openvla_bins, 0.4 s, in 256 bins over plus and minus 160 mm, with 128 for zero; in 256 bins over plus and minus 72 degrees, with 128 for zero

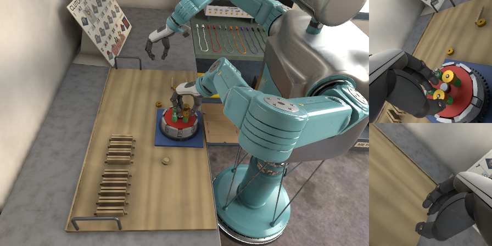R -112 -281 1070, -8 69 72, -100 -3 -9, 26, tips 15 26 125, 24 68 125, 6 67 125. L 5 -44 849, -9 70 71, 86 41 -30, 26, tips 15 -27 125, 24 -67 125, 7 -68 125. Base. Camera 1552, 8 -69 -72

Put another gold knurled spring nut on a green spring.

128 128 128 128 128 128 70 128 128 128 128 128 128 128 128 128 101 91 146 129 125 123 98 128 132 128 128 124 128 128 125 128 128 128 128
